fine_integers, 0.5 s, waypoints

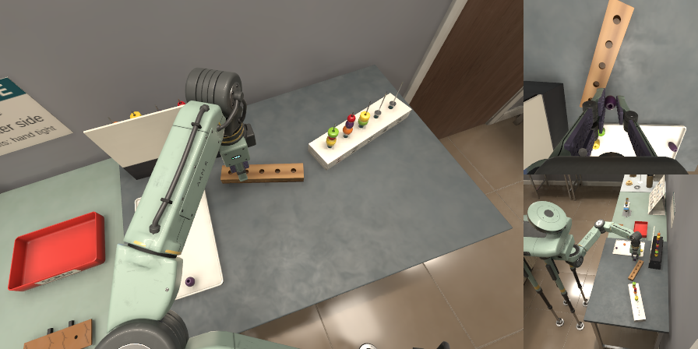R 702 118 954, 0 0 -100, -100 3 0, 18. Base. Camera 382 125 1486, 48 -8 -88, -34 -94 -10
70244,11839,95354,-21914,22489,70,1779,0,0,0

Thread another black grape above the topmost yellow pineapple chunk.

71500,-388,99147,-22990,21343,48,1503,-7,12,0
